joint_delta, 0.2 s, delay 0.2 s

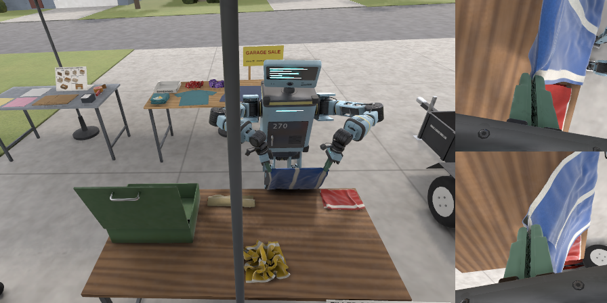R joints 117 40 -107 96 -67 68 -41, 493 -155 305, 5 32 -95, -100 -1 -6, 2. L joints 119 40 -108 96 -68 67 -40, 492 156 305, 6 -30 -95, -100 1 -6, 3. Torso joints 510. Base. Camera 1727 -293 1265, -83 -6 -56, -4 100 -5

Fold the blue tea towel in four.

R438445513361492474410498 L443445502359504468401499 T501 B500500500
